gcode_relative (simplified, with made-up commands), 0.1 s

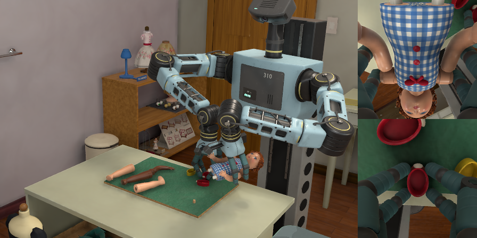R 357 -27 24, 0 0 -100, 29 -96 0, 16, tips 19 -16 131, 19 17 131, -19 19 130, -19 -16 131. L 415 136 125, -34 -18 -92, -33 -90 29, 95, tips 19 55 131, 19 -57 131, -19 -54 131, -19 53 131. Base. Camera 1448 972 733, -65 -69 -32, -73 68 2

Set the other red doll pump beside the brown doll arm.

T1 G91 G1 X0.0 Y0.0 Z0.0 A0.0 B0.0 C0.0 S9.0
T1 M100 (thumb) 0.0 1.3 0.0
T1 M100 (index) 0.0 2.1 0.1
T1 M100 (middle) 0.0 -1.6 0.5
T1 M100 (ring) 0.0 1.3 0.0
T2 G91 G1 X0.0 Y0.0 Z0.0 A0.0 B0.0 C0.0 S80.3
